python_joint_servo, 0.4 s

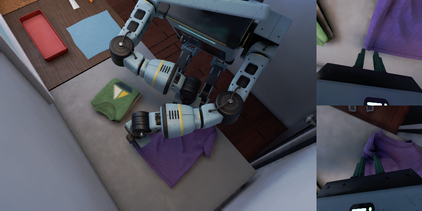R joints 117 -2 -96 98 -95 84 -93, 380 96 809, 0 1 -100, -22 98 1, 24. L joints 119 5 -95 59 91 -75 33, 633 -7 831, 9 -14 -99, 35 93 -10, 24. Torso joints 347. Base. Camera 847 218 1827, -37 -21 -90, -54 84 2
right.servo_j([2.038, -0.031, -1.683, 1.706, -1.660, 1.465, -1.618])
right.gripper.move(0.024)
left.servo_j([2.081, 0.086, -1.657, 1.022, 1.595, -1.307, 0.583])
left.gripper.move(0.024)
torso.move(0.347)
base.move(0.000, 0.000, 0.000)

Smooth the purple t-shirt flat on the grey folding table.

right.servo_j([2.035, -0.030, -1.686, 1.706, -1.663, 1.462, -1.619])
left.servo_j([2.081, 0.086, -1.656, 1.021, 1.596, -1.308, 0.582])
